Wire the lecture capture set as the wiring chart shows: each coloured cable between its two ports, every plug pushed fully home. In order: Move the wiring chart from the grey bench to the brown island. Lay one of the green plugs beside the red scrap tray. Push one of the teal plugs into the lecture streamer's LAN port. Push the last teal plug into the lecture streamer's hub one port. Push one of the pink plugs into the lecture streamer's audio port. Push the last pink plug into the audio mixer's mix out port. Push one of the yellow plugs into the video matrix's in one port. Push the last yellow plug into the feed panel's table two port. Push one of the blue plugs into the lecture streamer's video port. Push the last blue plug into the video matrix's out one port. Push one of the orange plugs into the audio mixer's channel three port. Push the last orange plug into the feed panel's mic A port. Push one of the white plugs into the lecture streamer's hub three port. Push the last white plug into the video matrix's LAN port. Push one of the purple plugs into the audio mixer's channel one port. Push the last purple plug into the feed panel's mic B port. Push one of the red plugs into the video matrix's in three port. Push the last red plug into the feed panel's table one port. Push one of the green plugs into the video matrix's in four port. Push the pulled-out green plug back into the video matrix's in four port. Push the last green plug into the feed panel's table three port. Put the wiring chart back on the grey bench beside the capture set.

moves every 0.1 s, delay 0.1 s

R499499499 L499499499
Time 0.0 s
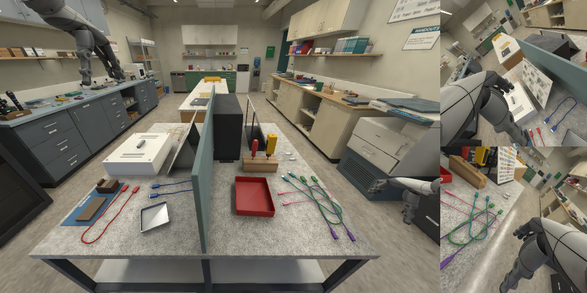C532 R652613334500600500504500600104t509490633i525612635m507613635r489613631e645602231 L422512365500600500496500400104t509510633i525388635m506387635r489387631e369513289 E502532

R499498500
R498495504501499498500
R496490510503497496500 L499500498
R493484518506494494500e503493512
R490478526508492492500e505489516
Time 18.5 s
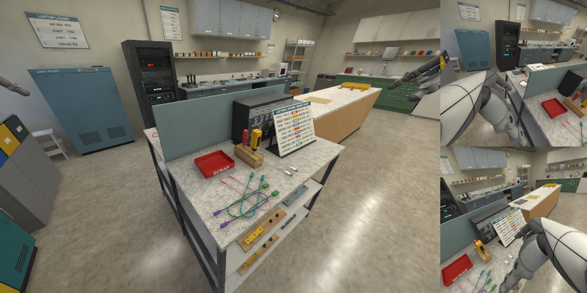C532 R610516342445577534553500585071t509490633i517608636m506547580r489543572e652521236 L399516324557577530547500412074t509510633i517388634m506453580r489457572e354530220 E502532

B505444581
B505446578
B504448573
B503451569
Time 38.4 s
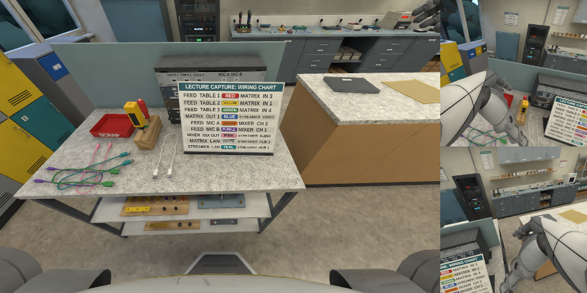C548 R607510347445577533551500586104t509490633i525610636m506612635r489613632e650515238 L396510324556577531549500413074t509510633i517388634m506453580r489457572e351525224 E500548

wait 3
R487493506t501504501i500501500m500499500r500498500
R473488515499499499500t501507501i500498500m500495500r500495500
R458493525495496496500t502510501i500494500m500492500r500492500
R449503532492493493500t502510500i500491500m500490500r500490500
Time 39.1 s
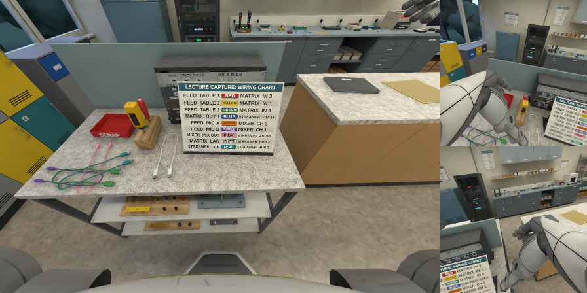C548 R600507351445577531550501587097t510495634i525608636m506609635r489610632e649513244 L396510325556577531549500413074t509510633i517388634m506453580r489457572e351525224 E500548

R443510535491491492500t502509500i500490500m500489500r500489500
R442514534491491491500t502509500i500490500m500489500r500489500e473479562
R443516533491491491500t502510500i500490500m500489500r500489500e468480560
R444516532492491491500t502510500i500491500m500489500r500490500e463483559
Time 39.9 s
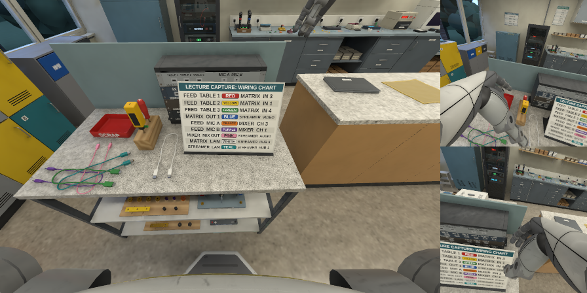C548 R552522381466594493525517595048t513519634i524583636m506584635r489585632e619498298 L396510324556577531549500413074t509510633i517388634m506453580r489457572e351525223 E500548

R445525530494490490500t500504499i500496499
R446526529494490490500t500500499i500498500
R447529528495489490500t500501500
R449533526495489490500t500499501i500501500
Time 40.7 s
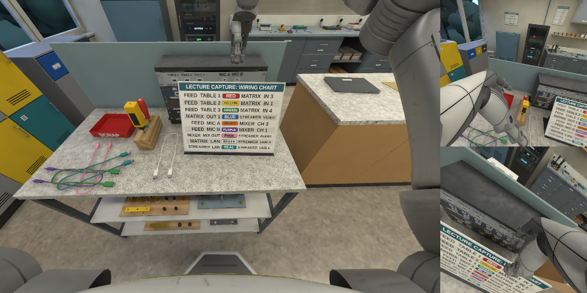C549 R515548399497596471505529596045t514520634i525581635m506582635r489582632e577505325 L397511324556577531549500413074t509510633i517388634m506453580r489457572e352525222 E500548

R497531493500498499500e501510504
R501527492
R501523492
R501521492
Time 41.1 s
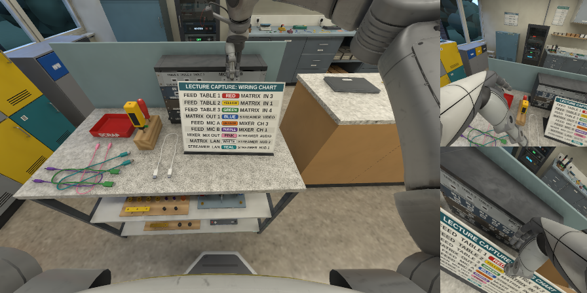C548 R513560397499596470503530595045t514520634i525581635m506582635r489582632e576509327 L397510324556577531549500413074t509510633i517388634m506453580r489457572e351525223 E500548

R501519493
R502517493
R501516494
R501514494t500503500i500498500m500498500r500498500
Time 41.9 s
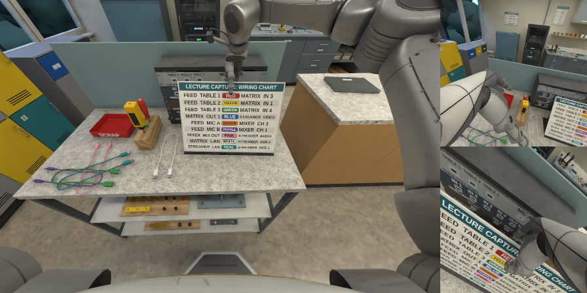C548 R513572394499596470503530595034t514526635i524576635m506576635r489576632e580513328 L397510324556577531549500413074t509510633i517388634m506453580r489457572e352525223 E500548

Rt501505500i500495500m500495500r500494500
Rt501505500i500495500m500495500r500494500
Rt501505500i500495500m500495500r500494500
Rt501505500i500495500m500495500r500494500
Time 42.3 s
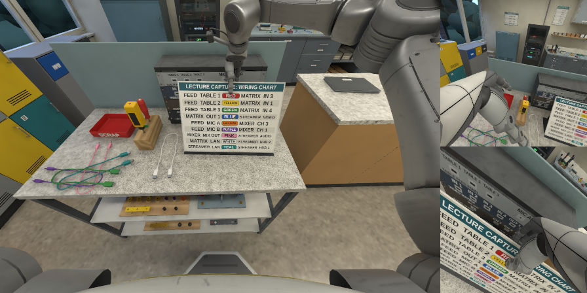C548 R513572394499596470503530595021t515532635i524569636m506570635r489568632e580513328 L397510324556577531549500413074t509510633i517388634m506453580r489457572e352525223 E500548

Rt501505500i500495500m500495500r500494500
Rt501505500i500495500m500495500r500494500
Rt501505500i500495500m500495500r500494499
Rt501505500i500494500m500495500r500494499
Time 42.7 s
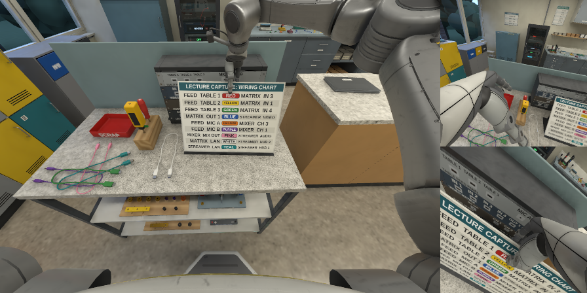C548 R513572394499596470503530595010t516537635i525564636m506564636r489562632e580513328 L397510324556577531549500413074t509510633i517388634m506453580r489457572e352525223 E500548

Rt501505500i500494500m500494500r500495500
Rt501505500i500494500m500494500r500499500
Rt500500499i500498500m500494500r500500499
Rt501513495i499493497m500497498r500496498
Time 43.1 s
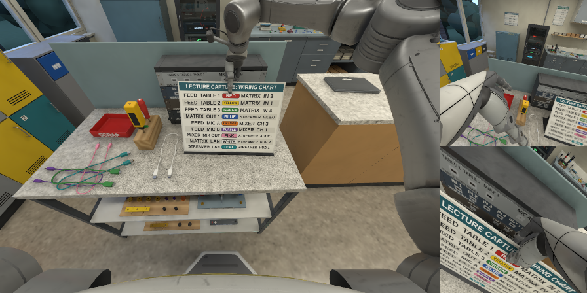C549 R513572394499596470503530595002t517541635i525559636m506559636r489559632e580513328 L397510324556577531549500413074t509510633i517388634m506453580r489457572e352525223 E500548

Rt503525490i497487494m500494496r500495498
Rt504533484i497482491m499492494r500495498
Rt504532485r500495498
Rt504532485m499491495
Rt504532485i490483492
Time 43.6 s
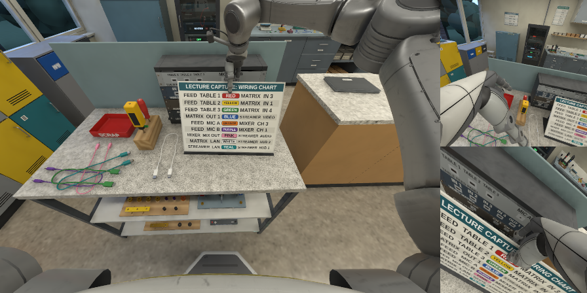C549 R513572394499596470503530595000t517542634i531557635m506558635r489558631e580513328 L397510324556577531549500413074t509510633i517388634m506453580r489457572e352525223 E500548

Rt504532485
Rt504532485i490482492
Rt504532485
Rt504532485i492481491
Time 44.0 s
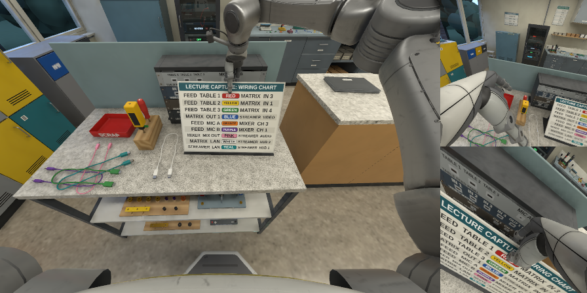C548 R513572394499595470503530595000t517542634i531557635m506558635r489559631e580513328 L397510324556577531549500413074t509510633i517388634m506453580r489457572e352525223 E500548

R501498497t505532484i489481490
R501496489501500500500t505532485
R502492481t504531485i496481491
R501486474t504531485i494480490r500494498
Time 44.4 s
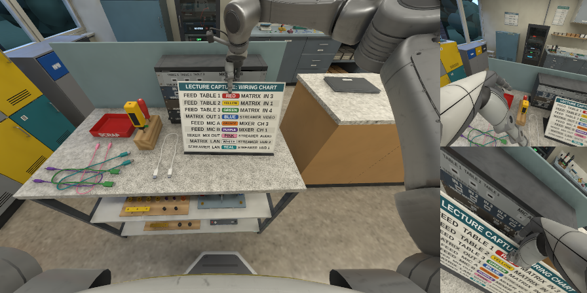C549 R513571393499596471503529596000t517543634i527558636m505558635r489559632e581513327 L397510324556577531549499413074t509510633i517388634m506453580r489457572e352525222 E500548

R501481471t504531485
R501471473t505532485
R502462477t505532485
R507456481t504532485
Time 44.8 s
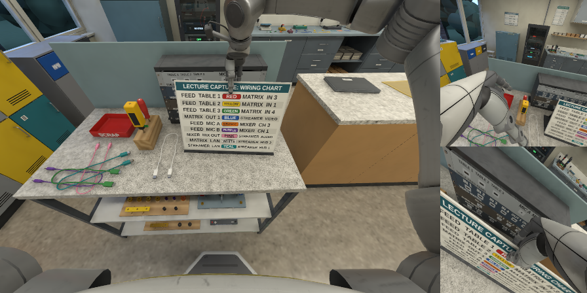C549 R513565382499596471503529596000t517543634i525558636m505558635r488557631e586507324 L397510324556577531549500413074t509510633i517388634m506453580r489457572e352525222 E500548

R514456483t505532484
R523461485t505533484
R529467488t504533484e518488486
R532472491t504533484e519490486
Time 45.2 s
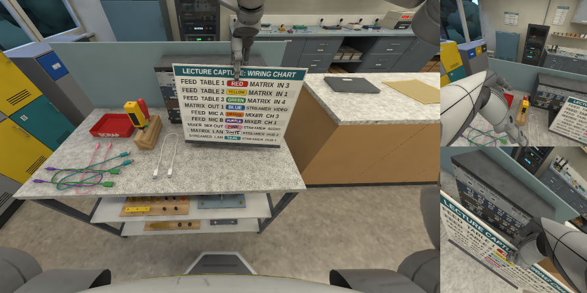C549 R519548375499596472503528596000t517542634i524558635m505558635r488556631e594498316 L397510324556577531549500413074t509510633i517388634m506453580r489457572e352525223 E500548

R532476494t504532484e518493487
R529480495t504532484e516497489
R526482496t504532484e513498491
R523484496t504532484e511498492
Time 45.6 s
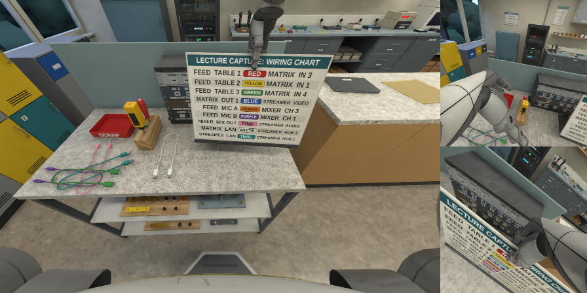C549 R531539372499596471503529596000t517542634i524558636m505557635r489556631e602496310 L397510324556577531549500413074t509510633i517388634m506453580r489457572e351525223 E500548

R520486497t504532484r500498499e509498493
R512491497t504533484e504499497
R505495498t504533484
Rt504532484
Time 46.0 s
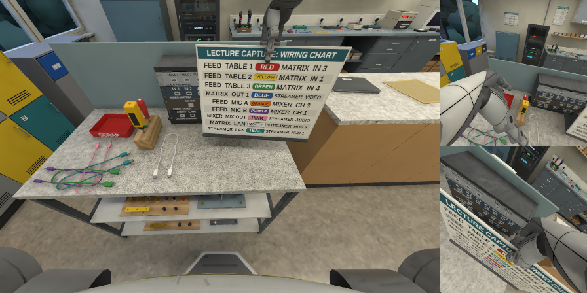C548 R537536372499596471503529596000t517542634i524558636m505557635r488556631e605496308 L396510324556577531549500413074t509510633i517388634m506453580r489457572e351525223 E500548

Rt504532484
Rt503532484
Rt503532484
R503496498t503532484m501493496
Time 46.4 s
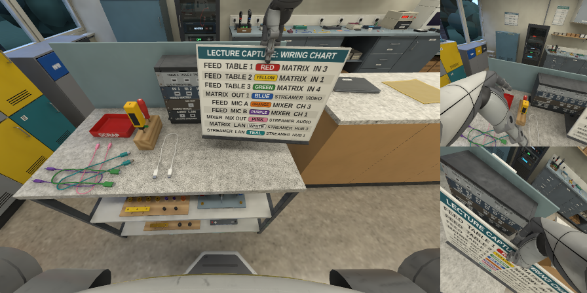C549 R537536372499596471503529596000t517542634i524558636m505558635r488556631e605496308 L396510324556577531549499413074t509510633i517388634m506453580r489457572e351525222 E500548

R504496498t503532484
Rt503532484m500493497
R502497498499500500500t503532484
Rt503532484
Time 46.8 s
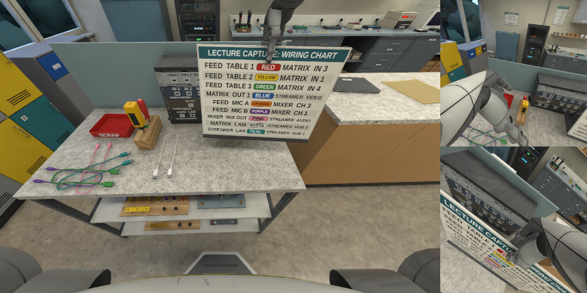C549 R538536372499596471503529596000t517542634i525558636m507558635r488557631e605496308 L397510324556577531549500413074t509510633i517388634m506453580r489457572e351525222 E500548

Rt503532484
Rt503532484
Rt503532484
Rt503532484
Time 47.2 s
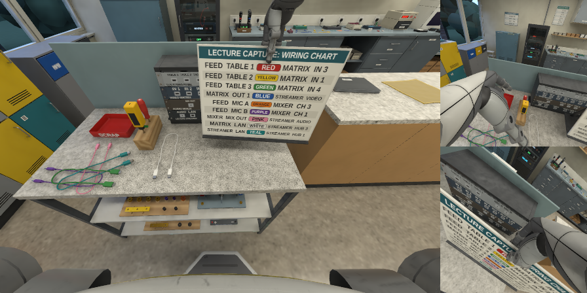C549 R538536372499596470503530595000t517542634i524558636m506558635r488557631e605496308 L396510324556577531549500413074t509510633i517388634m506453580r489457572e351525222 E500548

Rt503532484
Rt503532484
Rt503532484
Rt503532484
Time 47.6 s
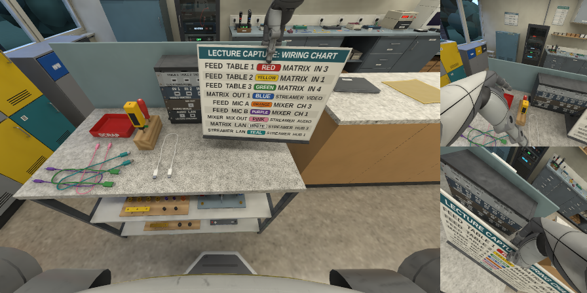C549 R538536372499596471503529596000t517542634i524558636m506558635r488557631e605496308 L397510324556577531549500413074t509510633i517388634m506453580r489457572e351525222 E500548

Rt502532484
Rt502532484
Rt502532484
Rt502532484
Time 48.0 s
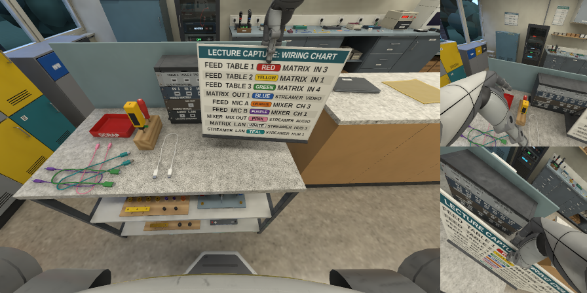C549 R538536372499596471503529596000t517542634i524558636m506558635r488557631e605496308 L396510324556577531549500413074t509510633i517388634m506453580r489457572e351525222 E500548

Rt502532484
Rt502532484 B500498500
Rt502532484 B500493500
Rt502532484i496479490 B501485501
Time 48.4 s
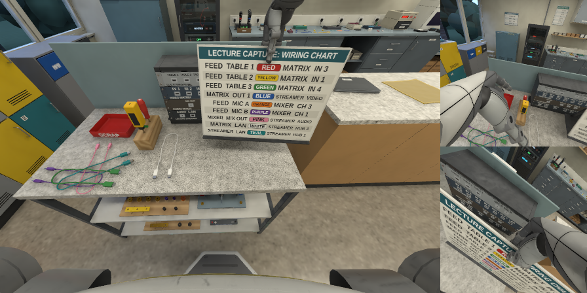C549 R538536372499596471503529596000t517542634i524558636m506558635r488557631e606496308 L397510324556577531549500413074t509510633i517388634m506453580r489457572e352525222 E500548

Rt502532484 B501477501
Rt502532484 B501469501
Rt502532484 B502462501
Rt502532484 B502455502
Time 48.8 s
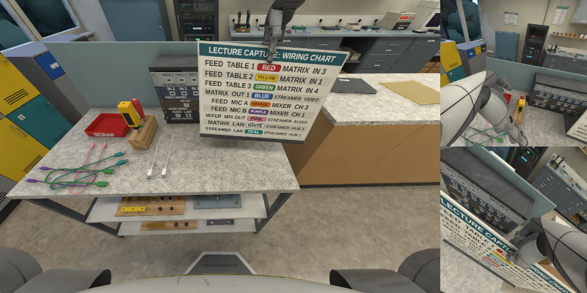C549 R539536372499596471503530595000t517542634i526557635m506558635r488558631e607496308 L397510324556577531549499413074t509510633i517388634m506453580r489457572e352525223 E500548

Rt502532484 B502449502
Rt502532484 B502443502
Rt502532484 B503438502
Rt502532484 B503433503
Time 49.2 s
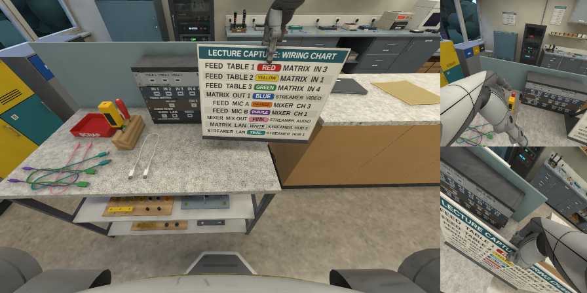C549 R539536372499596471503529596000t517542634i526558635m506558635r488557631e606496308 L397510324556577531549500413074t509510633i517388634m506453580r489457572e352525223 E500548

Rt502532484 B503430503
Rt502532484 B503428502
Rt502532484 B504426502
Rt502533484i495479489 B504425503
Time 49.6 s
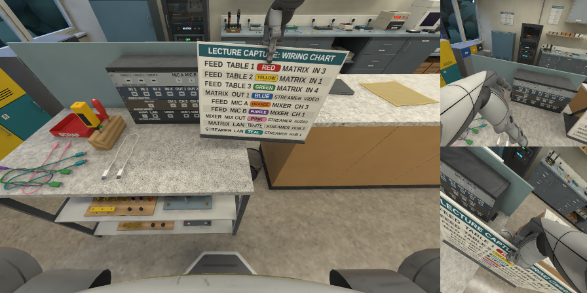C549 R538536372499596471503529596000t517542634i526558635m506558635r488558631e609496308 L397510324556577531549500413074t509510633i517388634m506453580r489457572e355525223 E500548

Rt502532484 B503425503
Rt502532484r501497499 B503427503
Rt502532484i497479490 B503428503
Rt502532484 B503431503
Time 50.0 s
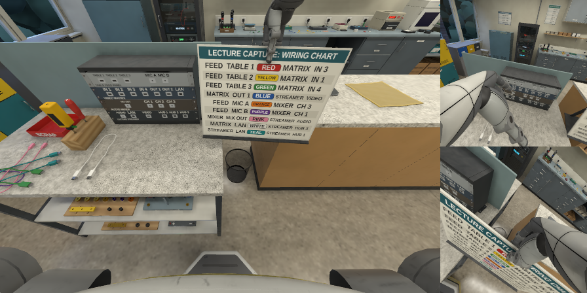C548 R538536372499596471503529596000t517542634i523558635m506558635r489556631e609496308 L396510324556577531549500413074t509510633i517388634m506453580r489457572e355525222 E500548

Rt502532484r500499500 B503435502
Rt502532484 B503439502
Rt501532484 B503444502
Rt501532484r500497499 B502450502
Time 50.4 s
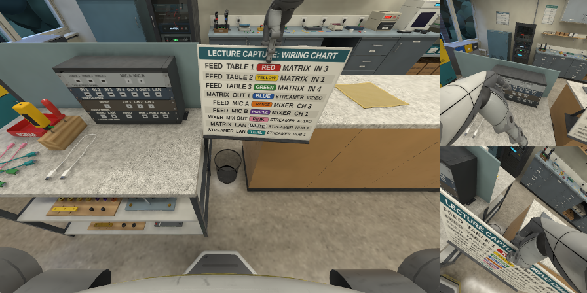C549 R538536372499596471503529596000t517542634i524558636m506558635r489557631e605496308 L396510324556577531549500413074t509510633i517388634m506453580r489457572e351525222 E500548

Rt501532484 B502457501
Rt501532484 B501464501
Rt501532484 B501471501
Rt501532484 B501479501
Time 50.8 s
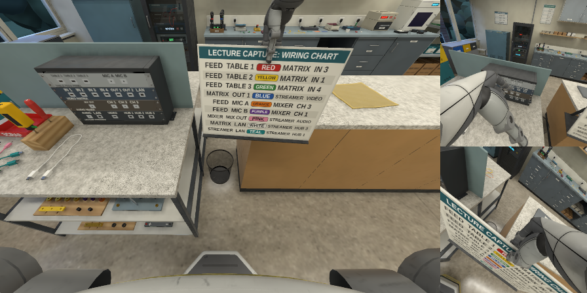C549 R538536372499596471503529596000t517542634i524558636m506558635r489556631e604496308 L396510324556577531549500413074t509510633i517388634m506453580r489457572e350525222 E500548

Rt501532484 B501487501
Rt501532484
Rt501532484 B505495500
Rt501532484 B513490500
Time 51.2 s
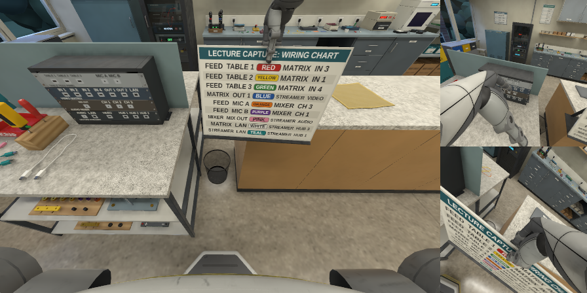C549 R538536372499596470503530595000t517542634i524558636m506558635r489556631e604496308 L396510324556577531549500413074t509510633i517388634m506453580r489457572e350525222 E500548

Rt501532484 B522482501
Rt501532484 B529475500
Rt501532484 B537468500
Rt501532484 B543463500
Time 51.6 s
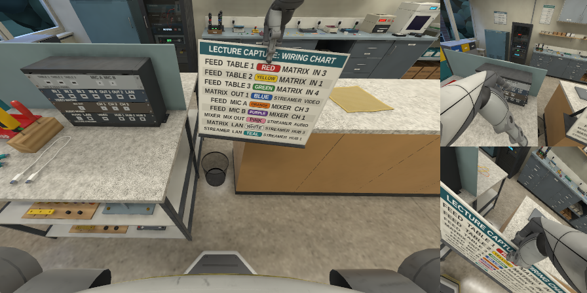C548 R539536372499596471503529596000t517543634i524558636m506558635r489557632e607497309 L397511325556577531549499413074t509510633i517388634m506453580r489457572e353525224 E500548

Rt501532484 B548459501
Rt501532484 B550457501
Rt501532484 B553455501
Rt501532484r500499500 B553455500
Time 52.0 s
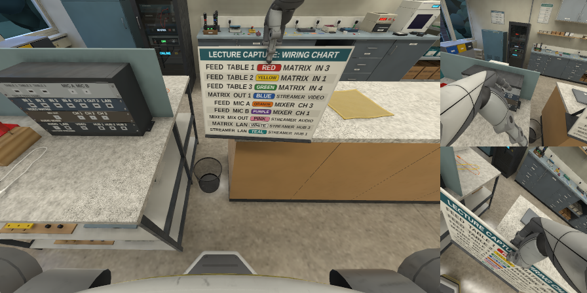C548 R538536372499596471503529596000t517543634i524559636m506558635r489556631e605496308 L397510324556577531549500413074t509510633i517388634m506453580r489457572e351525223 E500548

Rt501532484 B552456500
Rt500532484r500498499 B549458501
Rt500532484r500496499 B545461501
Rt500532484 B539467500
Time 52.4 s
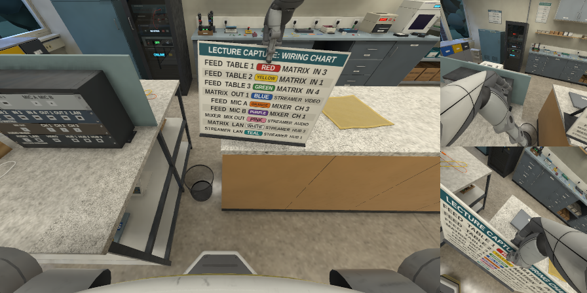C549 R538536371499596470503530595000t517543634i524558636m506558635r489557632e607496310 L396510324556577531549499413074t509510633i517388634m506453580r489457572e353525224 E500548

Rt500532484 B532473500
Rt500532484 B524479500
Rt500532484 B516486500
Rt500532484
